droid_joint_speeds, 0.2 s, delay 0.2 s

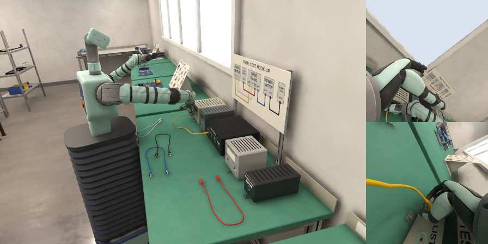R joints 80 26 -86 58 109 -37 -31, 603 4 888, 25 -6 -97, 23 97 0, 0, tips 15 30 89, 16 48 91, 6 38 53. L joints 31 66 -1 117 121 -32 80, 466 196 1312, -2 -98 18, -100 2 3, 81, tips 13 10 103, 18 -89 104, 3 -89 105. Torso joints 294. Base. Camera -135 -1375 1553, 40 82 -42, 88 -46 -7

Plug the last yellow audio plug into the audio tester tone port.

[-0.03, -0.04, 0.05, -0.10, 0.05, -0.04, -0.09, 1.00, 0.000, 0.000, 0.000, 0.000, 0.000, 0.000, 0.000, 0.000, 0.000, 0.01, -0.01, -0.01, -0.01, 0.00, -0.01, -0.01, 0.00, 0.000, 0.000, 0.000, 0.000, 0.000, 0.000, 0.000, 0.000, 0.000, 0.000, 0.000, 0.000, 0.00]
